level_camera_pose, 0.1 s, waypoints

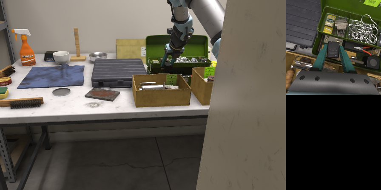R 132 368 1145, -17 80 57, 96 -1 29, 37. Camera 1288, 1 43 90, 100 -2 0
R533592536483580557596499529037

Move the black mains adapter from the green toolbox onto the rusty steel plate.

R528582534483581557596500529000
